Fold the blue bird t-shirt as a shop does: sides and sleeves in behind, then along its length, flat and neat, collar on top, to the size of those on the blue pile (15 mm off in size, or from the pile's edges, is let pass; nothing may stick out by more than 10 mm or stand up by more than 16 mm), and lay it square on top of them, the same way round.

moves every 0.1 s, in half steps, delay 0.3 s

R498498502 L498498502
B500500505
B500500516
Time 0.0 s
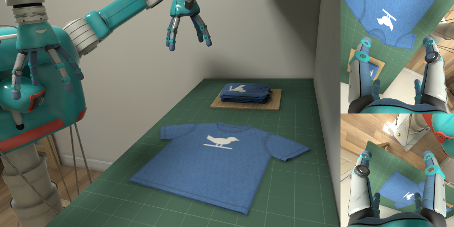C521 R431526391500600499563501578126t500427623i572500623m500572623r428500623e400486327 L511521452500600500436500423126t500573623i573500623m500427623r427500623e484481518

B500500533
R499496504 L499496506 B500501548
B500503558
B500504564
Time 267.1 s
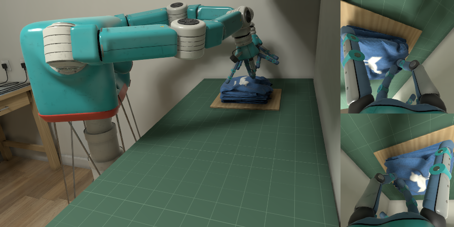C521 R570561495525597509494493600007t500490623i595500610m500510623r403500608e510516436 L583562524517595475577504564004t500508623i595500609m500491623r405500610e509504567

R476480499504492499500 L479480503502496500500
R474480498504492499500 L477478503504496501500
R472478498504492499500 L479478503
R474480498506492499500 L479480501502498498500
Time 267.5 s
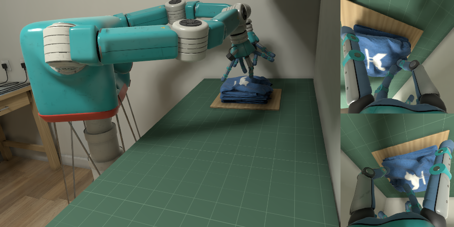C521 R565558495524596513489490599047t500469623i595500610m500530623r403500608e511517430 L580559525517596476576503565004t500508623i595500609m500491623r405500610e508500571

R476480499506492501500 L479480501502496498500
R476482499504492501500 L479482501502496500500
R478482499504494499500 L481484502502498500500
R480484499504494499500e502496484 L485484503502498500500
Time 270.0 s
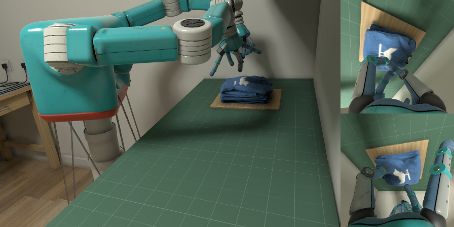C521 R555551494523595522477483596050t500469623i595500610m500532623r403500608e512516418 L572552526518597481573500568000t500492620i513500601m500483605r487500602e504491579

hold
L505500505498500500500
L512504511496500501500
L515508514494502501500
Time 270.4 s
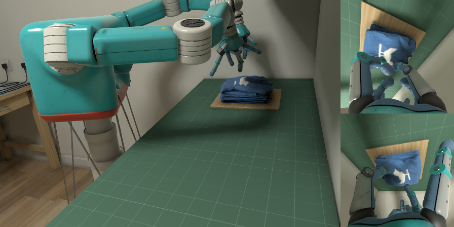C521 R555551494523595522477483596050t500469623i595500610m500532623r403500608e512516418 L572552526518597481573500568004t500499623i519500591m500481591r482500591e504491579

L515510514492502500500
L517512514490502500500
L519514517490502500500
L521516515490502500500
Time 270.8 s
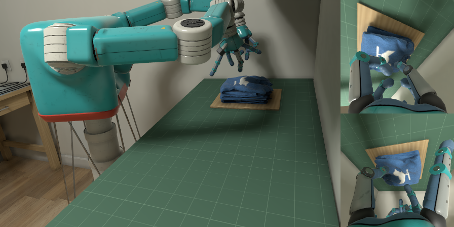C521 R555551494523595522477483596050t500469623i595500610m500532623r403500608e512516418 L575553528517596477573503568006t500500623i519500591m500481591r481500591e504494579

L519520515490502500500
L519522515490502500500
L519522515488502499500
L518524512488502499500
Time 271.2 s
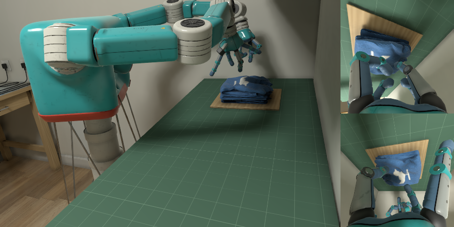C521 R555551494523595522477483596050t500469623i595500610m500532623r403500608e512516418 L579557531517594469574508566006t500500623i519500591m500481591r481500591e505499580

L516526510486502499500
L516526510485502501500
L514528509487502501500
L511526507492502500500
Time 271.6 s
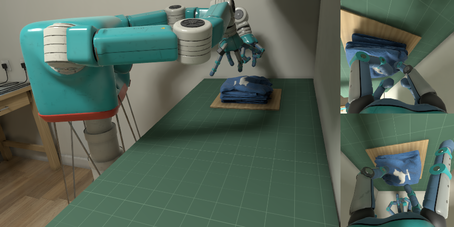C521 R555551494523595522477483596050t500469623i595500610m500532623r403500608e512516418 L583562534516591462575514564006t500500623i519500591m500481591r481500591e506506578

L505526503494502499500
L500526498
L499526496
L499524496
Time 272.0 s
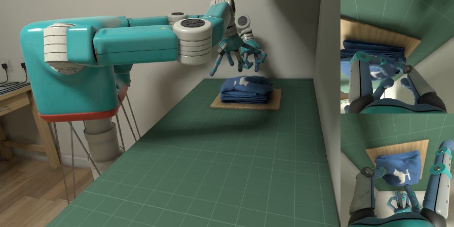C521 R555551494523595522477483596050t500469623i595500610m500532623r403500608e512516418 L587569536515587454576520562006t500500623i519500591m500481591r481500591e508514573

L498520498
L497508497
hold
hold
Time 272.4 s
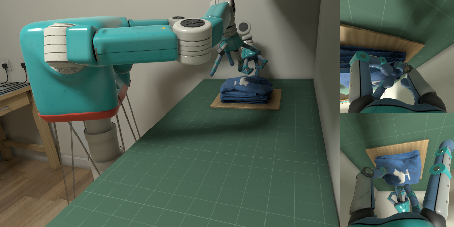C521 R555551494523595522477483596050t500469623i595500610m500532623r403500608e512516418 L587575535515587452576521561006t500500623i519500591m500481591r481500591e508518571

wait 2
L497498497
L495500495
L493504494
L493504494
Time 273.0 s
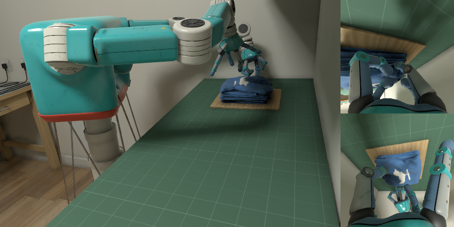C521 R555551494523595522477483596050t500469623i595500610m500532623r403500608e512516418 L587577535515587452576521561006t500500623i519500591m500481591r481500591e508519571

L494502492
L494502492
L494502490
L494500490
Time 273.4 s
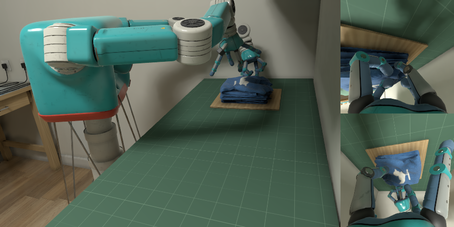C521 R555551494523595522477483596050t500469623i595500610m500532623r403500608e512516418 L586578534515587452576521561006t500500623i519500591m500481591r481500591e508519572

L492500490
L494500490
L494500490
L494498488
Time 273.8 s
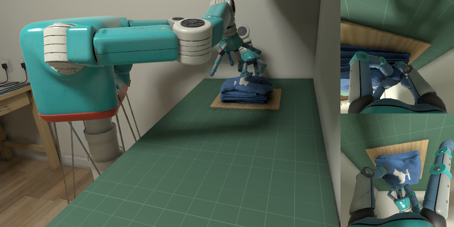C521 R555551494523595522477483596050t500469623i595500610m500532623r403500608e512516418 L585579531515587452576521561006t500500623i519500591m500481591r481500591e507519573

L492498488
L492498488
L494498490
L494498490
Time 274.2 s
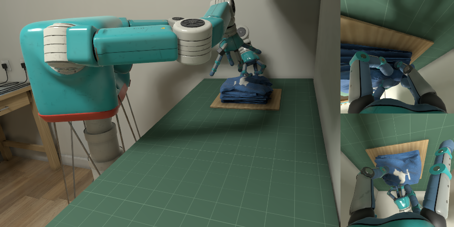C521 R555551494523595522477483596050t500469623i595500610m500532623r403500608e512516418 L584579530515587452576520561006t500500623i519500591m500481591r481500591e507519574

L492498488
L492496488t500500499
L494496490
L495496493
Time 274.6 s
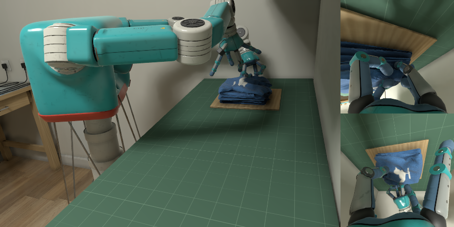C521 R555551494523595522477483596050t500469623i595500610m500532623r403500608e512516418 L583579527515587452576520561006t500500623i519500591m500481591r481500591e507519574

L495496493t500499500
L495496493
hold
L498496500
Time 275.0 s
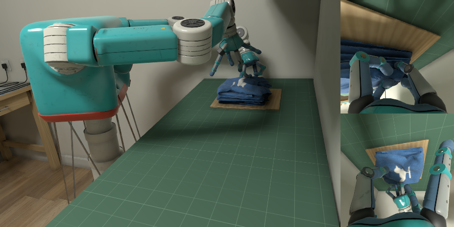C521 R555551494523595522477483596050t500469623i595500610m500532623r403500608e512516418 L582579525515587452576521561006t500500623i519500591m500481591r481500591e507518575

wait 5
Rt500501500i501500499m500500501r502500502
Rt500512501i489500508m500496502r509500508
Rt500529500i464500520m500494505r541500522
Rt500544493i441500521m500489506r565500523
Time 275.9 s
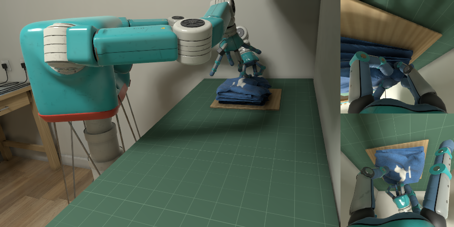C521 R555551494523595522477483596050t500469623i595500610m500532623r403500608e512516418 L582579524515587452576521561005t500500623i519500591m500481591r481500591e507518575

Rt500542487i444500514m500489506r561500516
Rt500530486i452500504m500490503
hold
Rt500504498i488500499m500498500r511500498
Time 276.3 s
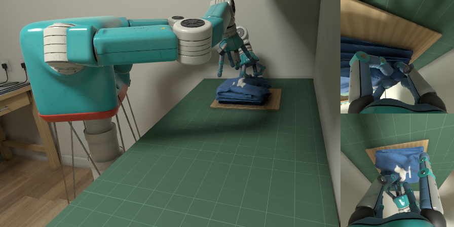C521 R555551494523595522477483596012t500501622i557500630m500527629r446500631e512516418 L582579524515587452576521561005t500500623i519500591m500481591r481500591e507518575

Rt500499500i493500496m500489495r510500495
Rt500494504i493500485m500490484r507500485
Rt500489506i496500468m500493468r503500469
Rt500485508i500500465m500499462r495500466
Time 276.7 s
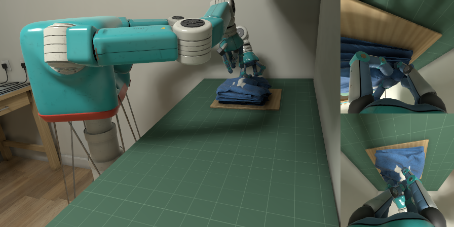C521 R555551494523595522477483596000t500518615i522500631m500525632r480500631e512516418 L582579524515587452576521561005t500500623i519500591m500481591r481500591e507518575

Rt500482508i506500476m500497469r492500474
Rt500487506i506500487m500498483r493500486
Rt500496501m500503497r496500495
Ri503500497m500501497r497500498
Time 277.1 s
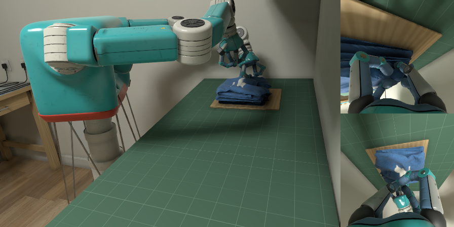C521 R555551494523595522477483596000t500508621i514500599m500518602r487500601e512516418 L582579524515587452576521561005t500500623i519500591m500481591r481500591e507518575

hold
hold
R499500496500502500500
R501506488502504498500
R502510482502504498500
